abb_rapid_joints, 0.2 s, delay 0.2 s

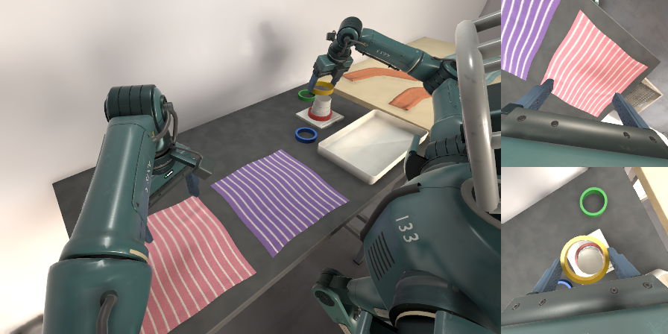R joints 135 80 -115 96 -98 95 48, 445 -520 126, 30 -22 -93, -59 -81 0, 83. L joints 122 36 -103 88 -64 98 -130, 476 181 158, 0 0 -100, 0 100 0, 110. Torso joints 244. Base. Camera 195 358 540, 39 -63 -68, -85 -53 0
T_ROB_R: MoveAbsJ [134.6,80.4,-114.7,96.0,-97.6,94.6,48.0], vmax, fine, tool0;
T_ROB_R: g_MoveTo 82.7;
T_ROB_L: MoveAbsJ [122.4,36.4,-102.8,87.8,-64.4,98.0,-129.7], vmax, fine, tool0;
T_ROB_L: g_MoveTo 110.0;
Set_torso [243.8];
Set_base [0.0,0.0,0.0];

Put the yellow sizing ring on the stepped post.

T_ROB_R: MoveAbsJ [133.8,83.7,-114.6,100.0,-98.9,94.6,49.5], vmax, fine, tool0;
T_ROB_R: g_MoveTo 72.0;
T_ROB_L: MoveAbsJ [122.4,36.5,-102.8,87.8,-64.5,98.0,-129.7], vmax, fine, tool0;
Set_base [-0.1,0.0,0.0];
